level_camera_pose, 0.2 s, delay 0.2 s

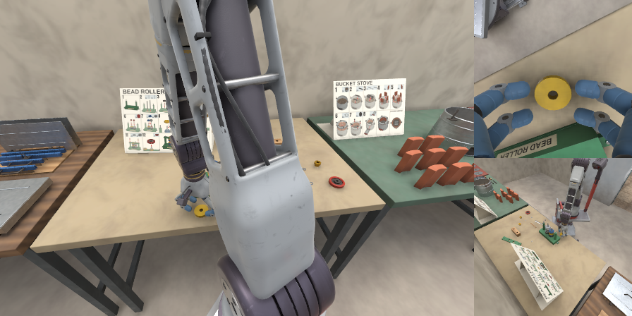R -120 513 400, 1 100 0, -96 1 28, 48, tips 18 -32 131, 18 32 131, -18 32 131, -18 -32 131. Head -56 37. Camera 530, 0 60 80, 100 0 0
R470628350501600500404501528048t500500500i500500500m500500500r500500500 E500500

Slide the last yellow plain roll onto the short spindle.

R470634350500600500404500528048t500501500i500499500 E501500
